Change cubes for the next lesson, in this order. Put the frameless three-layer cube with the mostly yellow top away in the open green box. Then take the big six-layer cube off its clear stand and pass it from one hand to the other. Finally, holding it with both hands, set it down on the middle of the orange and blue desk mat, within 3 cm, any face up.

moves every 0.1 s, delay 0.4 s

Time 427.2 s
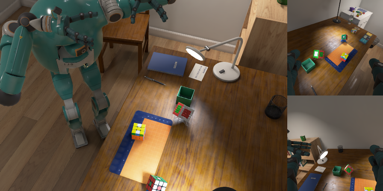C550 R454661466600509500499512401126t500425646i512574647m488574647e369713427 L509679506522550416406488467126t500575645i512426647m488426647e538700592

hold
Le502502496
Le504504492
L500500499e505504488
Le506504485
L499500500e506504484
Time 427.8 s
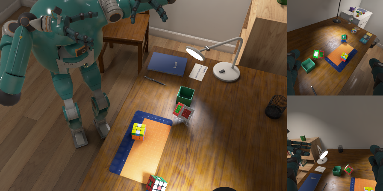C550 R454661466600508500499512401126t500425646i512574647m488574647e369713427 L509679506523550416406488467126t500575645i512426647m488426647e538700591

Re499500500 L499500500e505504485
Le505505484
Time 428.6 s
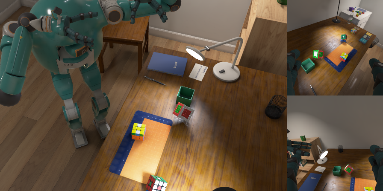C550 R454661466600509500499512401126t500425646i512574647m488574647e370714427 L509679506522550416406488467126t500575645i512426647m488426647e542703580

L506504491501499500500t500488500i500512500m500512500
L511508484501498500500t500490500i500511500m500511500
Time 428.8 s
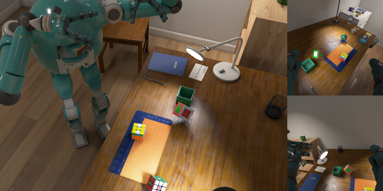C550 R454661466600508500499512401126t500425646i512574647m488574647e369713427 L509679506522550416406488467126t500575645i512426647m488426647e544705574

L515509477501497500500t500493500i500504500m500504500
L520513469501497500500t500494500i500504500m500504500
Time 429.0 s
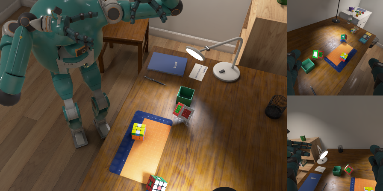C550 R454660466600508500499512401126t500425646i512574647m488574647e369713427 L509679505523550416406488467122t500570646i512431647m488431647e544705571

L524516463501496500500t500498500i500500499m500500499
L524519460501495500500t500497502i500508501m500508501
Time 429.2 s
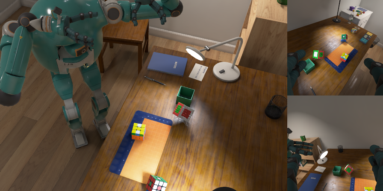C550 R454661466600508500499512401126t500425646i512574647m488574647e369713427 L511680502524551417407488466107t500563646i512439647m488439647e544706571

L521521459502495500500t500502500i500503500m500503500
L513523460503493500500t500496500i500505501m500505501
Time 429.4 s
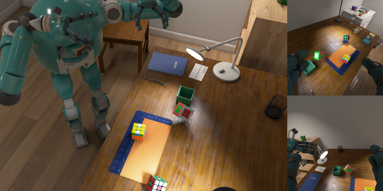C550 R454661466600508500499512401126t500425646i512574647m488574647e369713427 L516683496526552418408488464101t500559646i512441647m488441647e544708571

L504524464503492500500t500482499i500514500m500514500
L497519475502494500500t500498500i500501500m500501500
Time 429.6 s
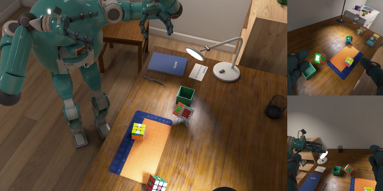C550 R454661466600509500499512401126t500425646i512574647m488574647e369713427 L521687487528553420409488460098t500558646i512442647m488442647e544708571

L495513485501496500500t500504499i500496499m500496499
L493510489501497500500e496471496
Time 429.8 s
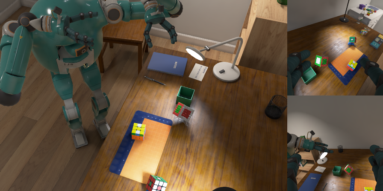C550 R454661466600509500499512401126t500425646i512574647m488574647e369713427 L525693478532555423411489455095t500558647i512445647m488445647e544703572

L494510491501496500500
L494510490501496500500
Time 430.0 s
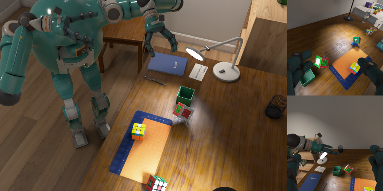C550 R454661466600508500499512401126t500425646i512574647m488574647e369713427 L524697472536557426414491451078t500547647i512453647m488453647e543694572

L494511489502497500500
L491513487502496500500
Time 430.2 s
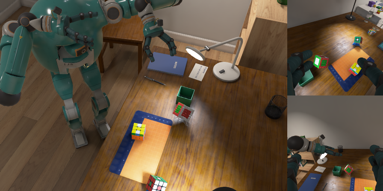C550 R454660466600508500499512401126t500425646i512574647m488574647e369713427 L523700470538557427415491448092t500555646i512446647m488446647e542687571

L484523481504491501500
L476532473505488500500
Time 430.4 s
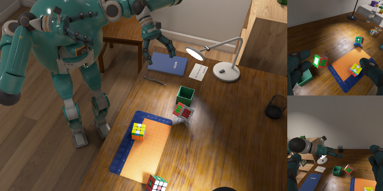C550 R454660466600508500499512401126t500425646i512574647m488574647e369713427 L523701469540557429417491446094t500556646i512445647m488445647e543687569

L472535469506487500500
L471536470506486500500e475514427
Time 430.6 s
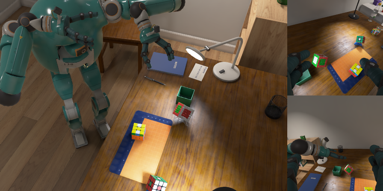C550 R454661466600509500499512401126t500425646i512574647m488574647e369713427 L521704466543559431419492443095t500557646i512445646m488445646e545694557

L471537471506486500500e474492440
L473536471506486499500e472480448
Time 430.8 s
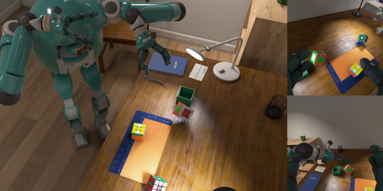C550 R454660466600509500499512401126t500425646i512574647m488574647e369713427 L518709462546561436423493437095t500557646i512445646m488445646e545697549

L474537471506486499500e468483451
L474538470506486500500e463489453
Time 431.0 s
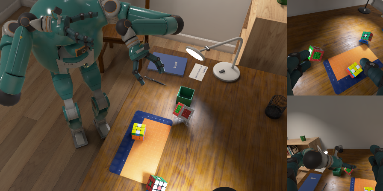C550 R454661466600509500499512401126t500425646i512574647m488574647e369713427 L511719454554564446431496427095t500557646i512445646m488445646e538704524

L474539471506486501500e460493457
L474536471505487501500e457493461
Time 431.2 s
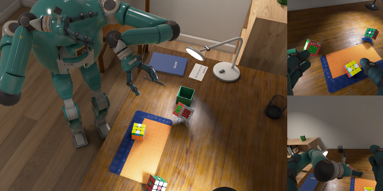C550 R454661466600509500499512401126t500425646i512574647m488574647e369713427 L506725449558566452438499422095t500557646i512445646m488445646e535703517

L477532474504489500500e458494467
L481527479504490500500e463495475
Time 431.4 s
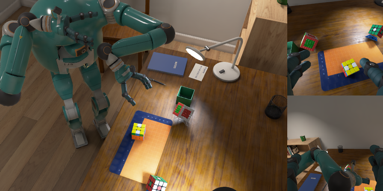C550 R454661466600509500499512401126t500425646i512574647m488574647e369713427 L499736441564568465449504414095t500557646i512445646m488445646e524698501

L486520484503492501500e470496482
L491514488502495501500e479496489
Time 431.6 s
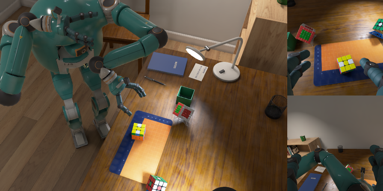C550 R454660466600508500499512401126t500425646i512574647m488574647e369713427 L495742437567569472456506410095t500557646i512445646m488445646e519697497

L495507494e489497495
hold
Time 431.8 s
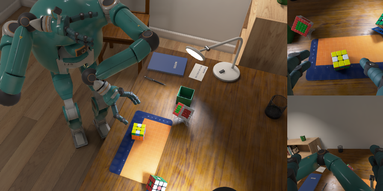C550 R454661466600508500499512401126t500425646i512574647m488574647e369713427 L490748431569570480464510407095t500557646i512445646m488445646e509696489

L500501500
hold
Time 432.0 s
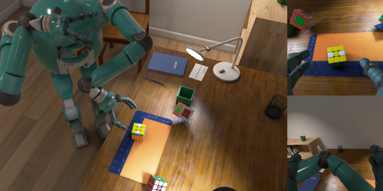C550 R454661466600509500499512401126t500425646i512574647m488574647e369713427 L487753428570570486470512405095t500557646i512445646m488445646e500694483

Lt500493500i500505500m500505500
L503503500t500492500
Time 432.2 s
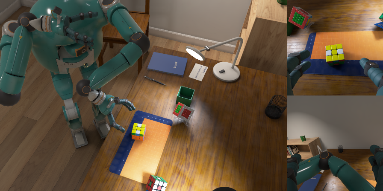C550 R454660466600508500499512401126t500425646i512574647m488574647e369713427 L487753427570571487470512405095t500557646i512445646m488445646e499694483

L506507499t500494500i500506500m500506500e500496500
L509512499500499500500t500498500i500506500m500506500e500495500
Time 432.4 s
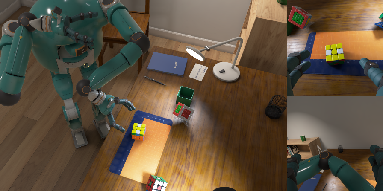C550 R454661466600508500499512401126t500425646i512574647m488574647e369713427 L487754427569571487470512405095t500557646i512445646m488445646e499694483

L512515498
L515519498
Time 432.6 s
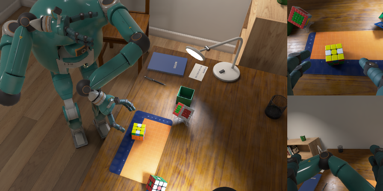C550 R454661466600508500499512401126t500425646i512574647m488574647e369713427 L487754427569571486470512405087t500552646i512448646m488448646e499694483

L516521498t500498500
L515521498
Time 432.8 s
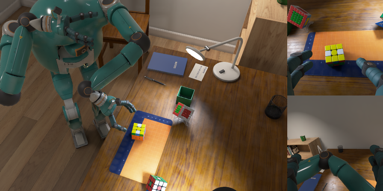C550 R454661466600508500499512401126t500425646i512574647m488574647e369713427 L489757427570571487470512405082t500550646i512451646m488451646e499693483

L513520498t500501500i500501500m500501500
L511516498t500496500i500505500m500505500
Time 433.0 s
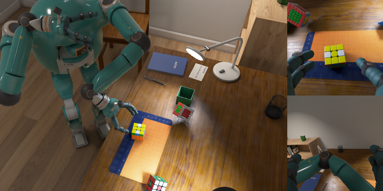C550 R454661466600508500499512401126t500425646i512574647m488574647e369713427 L492761426570571487471512405080t500550646i512453646m488453646e500695484

L509512499t500498500i500501500m500501500
L505506499i500499500m500499500
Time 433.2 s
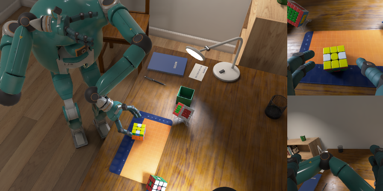C550 R454661466600508500499512401126t500425646i512574647m488574647e369713427 L496765426570571487471512405078t500549646i512453646m488453646e501698484

Li500498500m500498500
hold
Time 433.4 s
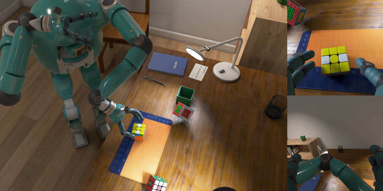C550 R454661466600508500499512401126t500425646i512574647m488574647e369713427 L498768426570571487471512405078t500549646i512454646m488454646e502699484

hold
L500499500t500492500i500509500m500509500
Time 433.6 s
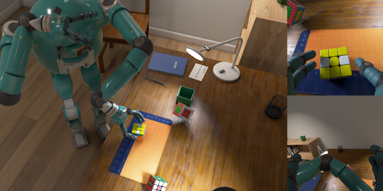C550 R454661466600508500499512401126t500425646i512574647m488574647e369713427 L500771426570571487471512405074t500547646i512455646m488455646e503701485

L500498500500499500500t500488500i500512500m500512500
Lt500488500i500512500m500512500
Lt500489500i500512500m500512500
Lt500488500i500512500m500512500
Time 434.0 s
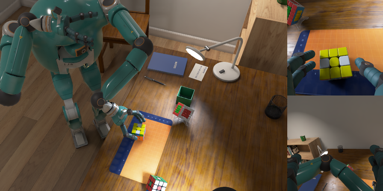C550 R454661466600508500499512401126t500425646i512574647m488574647e369713427 L499771425570571487470512405075t500547646i512454646m488454646e503701485

Lt500497499i500501500m500502500
Lt500492498i500502499m500507499
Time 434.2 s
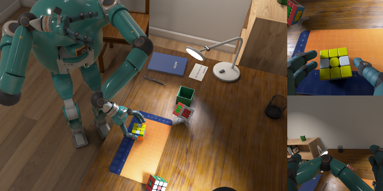C550 R454661466600508500499512401126t500425646i512574647m488574647e369713427 L499770425570571488471512405059t500539646i512463646m488463646e503700485

Lt500486496i500505498m500512497
Lt500484496i500508498m500515497
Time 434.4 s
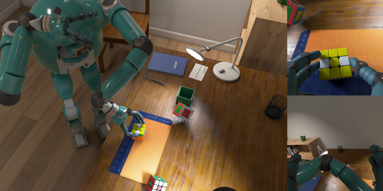C550 R454661466600508500499512401126t500425646i512574647m488574647e369713427 L499770425570571488471512405052t500535646i512467646m488466647e503700485

L500497501t500483496i500509498m500518496
L502493503m500520496
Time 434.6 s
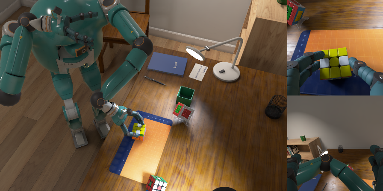C550 R454661466600508500499512401126t500425646i512574647m488574647e369713427 L499770425570571488471512405048t500534646i512472647m488465647e502700485

L505488507500501500500i500505499m500521495
L509485513500502500500
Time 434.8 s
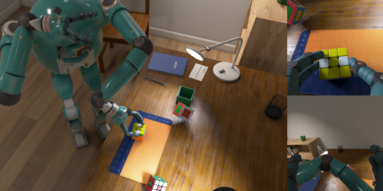C550 R454661466600508500499512401126t500425646i512574647m488574647e369713427 L499770425570571488471512405045t500532645i512474645m488465647e502700485

L515482521500502500500
L520481528500503500500
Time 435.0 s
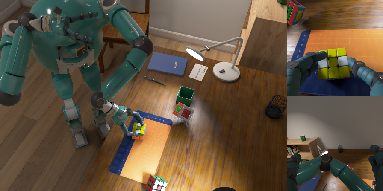C550 R454661466600508500499512401126t500425646i512574647m488574647e369713427 L499769426570571488471512405042t500530645i512479644m488464647e503700485

L524482535500504500500
L527484539500504500500
